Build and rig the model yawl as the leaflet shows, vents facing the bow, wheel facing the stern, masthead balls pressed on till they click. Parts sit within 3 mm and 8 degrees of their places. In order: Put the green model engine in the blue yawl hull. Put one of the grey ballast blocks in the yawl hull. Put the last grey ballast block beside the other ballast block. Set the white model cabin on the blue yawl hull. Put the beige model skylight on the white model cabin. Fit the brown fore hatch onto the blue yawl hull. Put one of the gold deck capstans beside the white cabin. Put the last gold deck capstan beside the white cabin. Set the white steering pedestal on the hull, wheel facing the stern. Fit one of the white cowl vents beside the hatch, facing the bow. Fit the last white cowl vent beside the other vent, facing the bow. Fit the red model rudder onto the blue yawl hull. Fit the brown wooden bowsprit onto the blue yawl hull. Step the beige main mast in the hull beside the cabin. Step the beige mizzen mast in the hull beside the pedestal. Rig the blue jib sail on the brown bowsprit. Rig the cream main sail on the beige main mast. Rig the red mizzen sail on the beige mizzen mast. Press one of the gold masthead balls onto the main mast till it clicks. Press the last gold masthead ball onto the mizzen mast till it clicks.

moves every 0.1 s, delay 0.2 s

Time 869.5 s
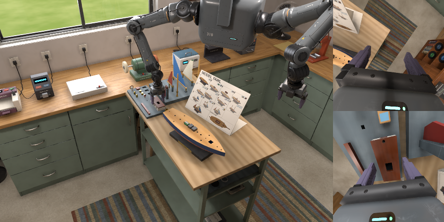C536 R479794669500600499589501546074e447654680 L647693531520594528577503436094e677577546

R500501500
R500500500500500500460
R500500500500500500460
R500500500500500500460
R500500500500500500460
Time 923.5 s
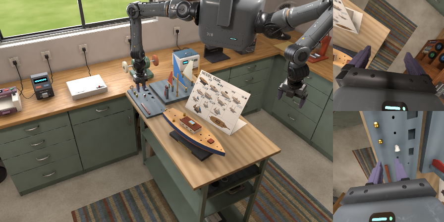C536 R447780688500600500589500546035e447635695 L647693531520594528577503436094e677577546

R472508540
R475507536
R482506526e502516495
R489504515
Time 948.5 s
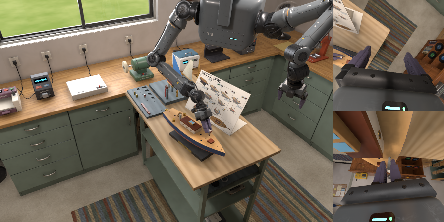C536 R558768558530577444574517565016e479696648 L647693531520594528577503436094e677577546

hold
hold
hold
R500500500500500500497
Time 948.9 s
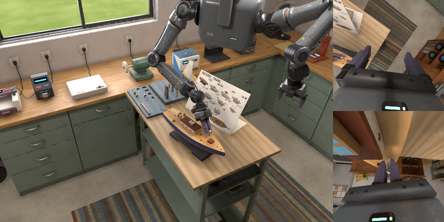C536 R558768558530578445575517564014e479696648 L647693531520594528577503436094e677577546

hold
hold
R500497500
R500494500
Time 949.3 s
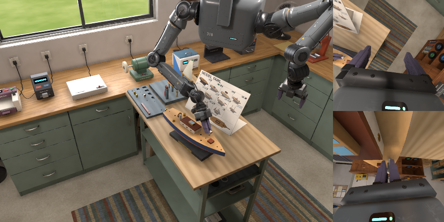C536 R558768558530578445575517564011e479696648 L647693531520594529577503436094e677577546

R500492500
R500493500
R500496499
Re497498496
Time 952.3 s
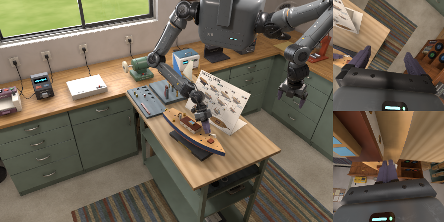C536 R557770559529581449574515566004e479696645 L647693531520594528577503436094e677577546

hold
hold
hold
R499499501
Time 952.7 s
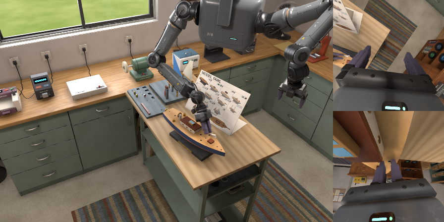C536 R558770559529581449574515566019e480696645 L647693531520594528577503436094e677577546

R499495502
R499491503
R498484504
R497479505
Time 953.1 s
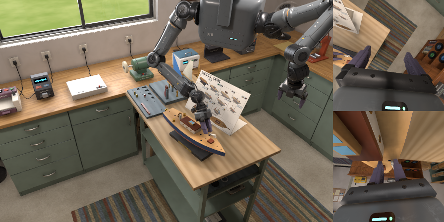C536 R557769559529581449574515566029e479696646 L647693531520594528577503436094e677577546

R496482505
R498488504
R500494502
hold
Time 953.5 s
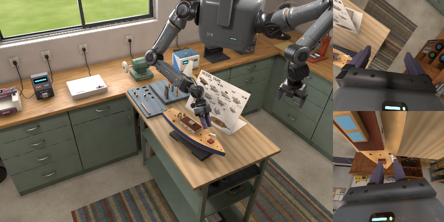C536 R556762561529581449574515566029e476694648 L647693531520594529577503436094e677577546

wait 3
R499500500
R499500500500501500500 B500500501
R498500500 B500500503
R497500500 B499501504
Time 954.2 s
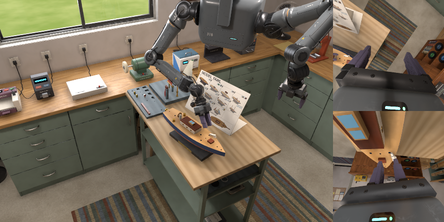C536 R556760562529581449574515566029e475693648 L647693531520594528577503436094e677577546

R495500500500501500500 B499501505
R495500501500502500500 B499501507
R494500501 B499501508
R493500501500502500500 B498502509
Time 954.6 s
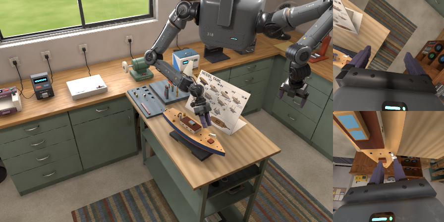C536 R556760562529581449574515566029e475693648 L649693532519594529578503438094e678577547

R492500502 B498502511
R492500502500502500500 B498502512
R490500501500503500500 B498502513
R489501502501503500500 B498502514
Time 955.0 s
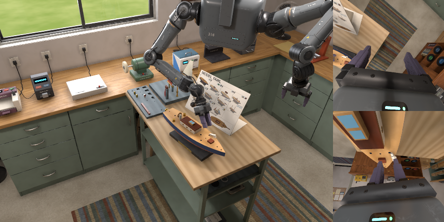C536 R556760562529581449574515566029e474692647 L653693534519594529580503440094e682577550

R488500502500503500500 B498502515
R487500502500503500500 B497503516
R487500502500504500500 B497503517
R487500502500504500500 B497503518
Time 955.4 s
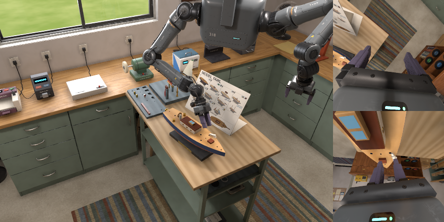C536 R556760562529581449574515566029e473691645 L658693537517594530582503443094e687577555

R485500502500504501500 B497503519
R485500503500504500500e491494505 B497503520
R485500503500504500500e491493505 B497504521
R484500502500504500500 B497504521
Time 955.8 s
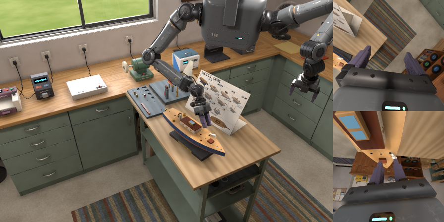C536 R556760562528581449574515565029e472689643 L667693543515594531586503448094e693577561

R484500503500505500500 B496504522
R482500503500505500500 B496504522
R482500503500504500500 B496504523
R483500503500504500500 B496504523
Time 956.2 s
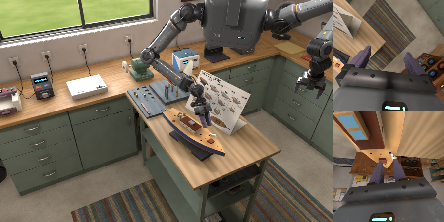C536 R556760562528581449574515565029e470687639 L674693549514594532588503453094e700577569

R483500504500505500500 B496504524
R482500503500505500500 B496504524
R481500502500505500500 B496504524
R481500503500505500500 B496504524
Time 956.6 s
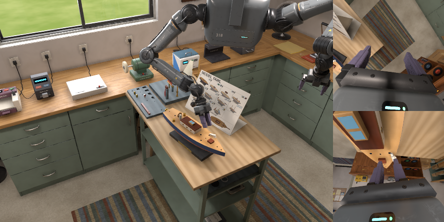C536 R556760562528581449574515565029e469684636 L683693557511594533592503460094e707577579

R482500504500505500500 B496504524
R481500503500505500500 B496504524
R481500503500505500500 B496504525
R482501503500505500500 B496504524
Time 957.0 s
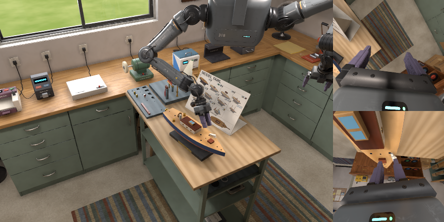C536 R556760562528581449574515565029e468680632 L692693566508594534595503468094e714577589

R483500503500505500500 B497504524
R483500503500505500500e492491504 B497504523
R482500503500504500500e492490504 B496503523
R483500504500504500500e492491505 B496503522
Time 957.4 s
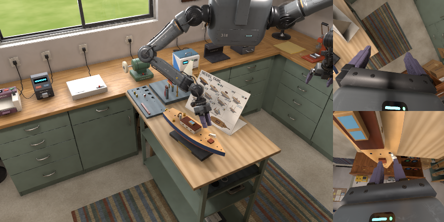C536 R556760562528581449574515565029e467677627 L699693575506594534597503475094e719577600

R483500504500505500500 B496504522
R484500502499505500500 B497504522
R484500502500504500500 B497504521
R485500502500503500500 B497503520
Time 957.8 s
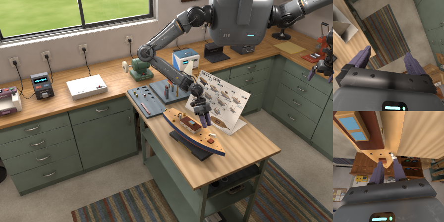C536 R556760562528581449575515565029e467673622 L706693584504594534598503482094e724577610

R486500502500504500500 B497503519
R486500503500504500500 B497503518
R487500502500503500500 B497503517
R488501502500503501500 B497503516
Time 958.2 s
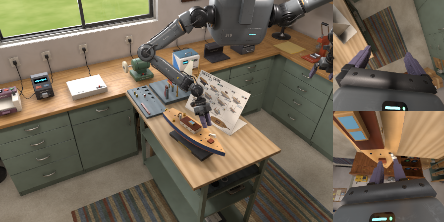C536 R556760562529581449574515565029e467669617 L710693591502594535599503487094e727577620

R489500502500503501500 B497503515
R489500502500503500500 B498502514
R489500501500503500500 B498502513
R491500501500502500500 B498502512
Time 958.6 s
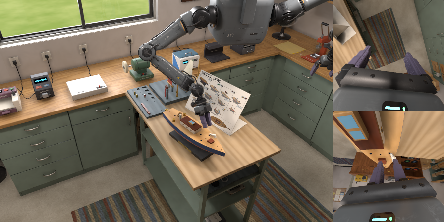C536 R556760562528581449574515565029e468667613 L714693599500594535600503493094e730577628

R493500502500502500500 B498502511
R493500501500502500500 B499501509
R494500501500502500500 B499501508
R495500500 B499501507
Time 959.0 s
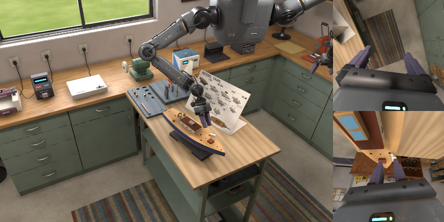C536 R556760562528581449574515565029e469665611 L717693604498594535600503496094e731577634

R497500501500501500500 B499501505
R497500500 B499501504
R498500501
R499500501 B500500501
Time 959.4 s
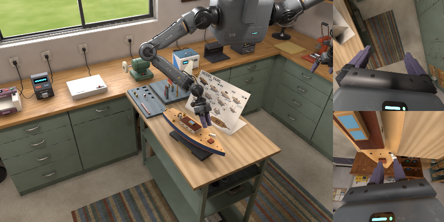C536 R556760562528581449574515565029e469664609 L718693607498594535600503498094e732577637

hold
hold
hold
R501499500502500501503
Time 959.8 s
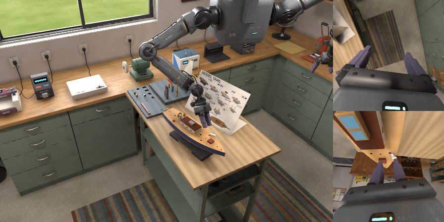C536 R556760562528581449574515566029e469663609 L718693607498594535600503498094e732577638

R502497500505500502500
R503497500509499504500
R503498501512499506500
R505497500514498507500
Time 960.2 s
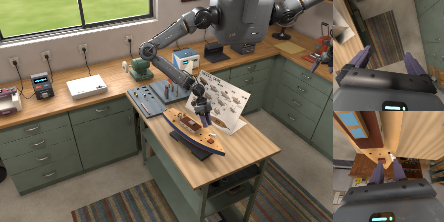C536 R556760562527584452574514566029e469663608 L718693608498594535600503498094e732577638

R506497499514498508500
R506496498514498509500
R507497498514497509500
R508497495513497510500
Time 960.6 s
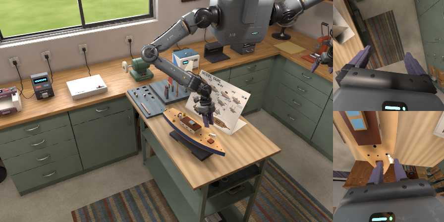C536 R559758562518594472570507571032e473664600 L718693607498594535600503498094e732577638

R509497495513497510500
R509498494512497511500e542512461
R508499494512498512500e542496452
R508499494511498512500e542479445
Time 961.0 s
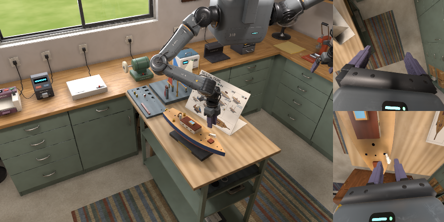C536 R562757561507599489567503574032e486673588 L718693608498594535600503498094e732577638

R506499494510498513500e543470446
R504500495510498513500e545469453
R504501495511498513500e547472462
R503501495510499513500e549476470
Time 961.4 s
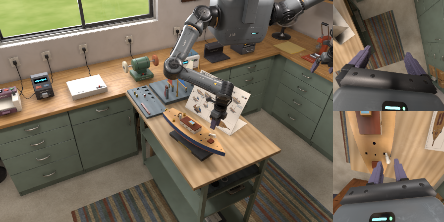C536 R565757558488599507563503577032e504667566 L718693608498594535600503498094e732577637

R504500495510499512500e550480477
R503500496510499512500e551483483
R502500497510499513500e554485488
R502500498510499513500e555489494
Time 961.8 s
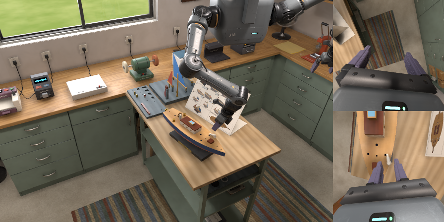C536 R566757556471594520562502579032e525656552 L718693608498594535600503498094e732577638

R502500498510499512500e555493499
R502501498510499512500e558498505
R503501497510500511500e559503512
R506504496506500507500
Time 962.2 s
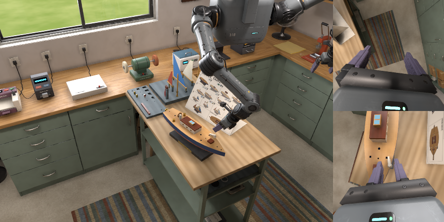C536 R567757555454582533560501580032e549651549 L718693607498594535600503498094e732577637

R506507494e527507511
R503506497
hold
R500501500
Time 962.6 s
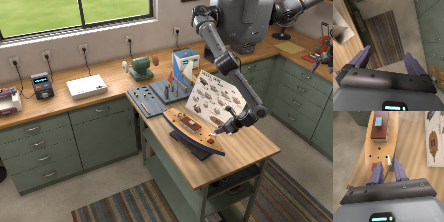C536 R569759553445573541560500580032e568653554 L718693608498594535600503498094e732577637

hold
hold
hold
R497505502
R495512504
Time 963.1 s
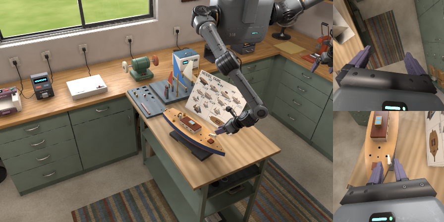C536 R569760553446573541560500580032e569653554 L718693608498594535600503498094e732577638

R491519506
R490522507
R491519506
R494512504
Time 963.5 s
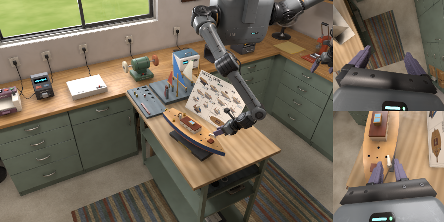C536 R567764554445573541560500580032e568657556 L718693607498594535600503498094e732577638

R497506502
hold
hold
R501500500500500500497
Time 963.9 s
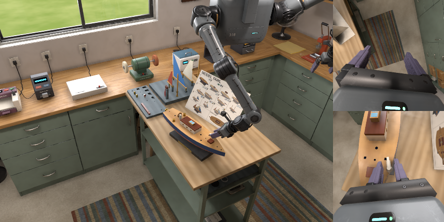C536 R564770556445573541560500580032e568661557 L718693608498594535600503498094e732577638

hold
hold
hold
hold
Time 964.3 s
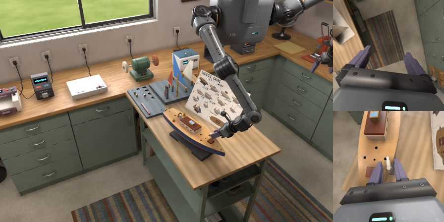C536 R564770556445573541560500580032e568662558 L718693608498594535600503498094e732577638

R500500500500500500497
hold
R500500500500500500497
hold
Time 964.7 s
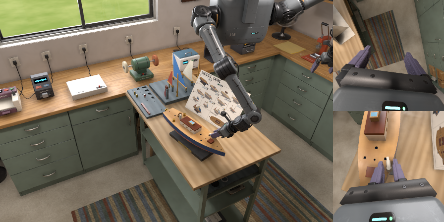C536 R564770556445573541560500580026e568662558 L718693608498594535600503498094e732577638

R500500500500500500497
hold
R500500500500500500497
hold
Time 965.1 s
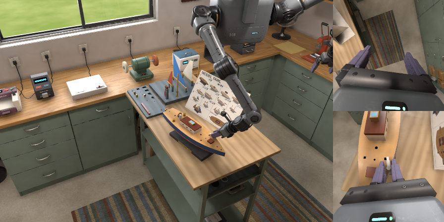C536 R564770556445573541560500580020e568662558 L718693608498594535600503498094e732577638

R500500500500500500497
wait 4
R500493500
R500486500
R499478499499500499500
